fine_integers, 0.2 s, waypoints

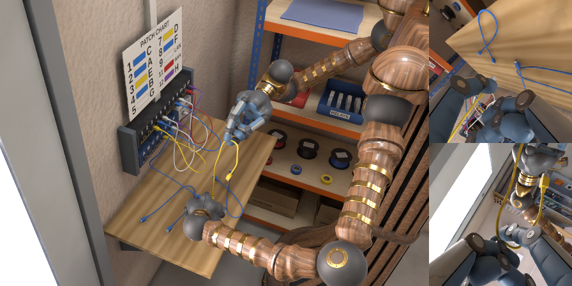R 488 342 472, 31 85 -44, -89 41 18, 0, tips 0 21 146, 9 1 179, 0 -24 105, -11 1 179. L 539 359 154, 15 -78 -61, -12 60 -79, 0, tips 0 -21 148, 20 0 179, 0 24 105, -20 -1 179. Base. Camera 266 1226 1254, 22 -72 -66, -94 -34 5
48850,34207,47224,-10471,18683,8798,0,0,2112,14641,950,99,17882,6,-2432,10482,-1128,116,17907,53913,35934,15418,-2588,27349,-13527,0,0,-2074,14771,1973,-44,17874,0,2430,10472,-1971,-55,17858,0,0,0

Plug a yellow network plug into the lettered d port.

48817,34234,47219,-10474,18683,8791,0,0,2660,13874,634,27,17697,6,-2565,11144,-1013,162,17866,53745,34722,15424,-2748,27228,-13562,0,0,-2574,13971,1963,-36,17876,0,2526,11060,-1961,-46,17860,-18,4,3
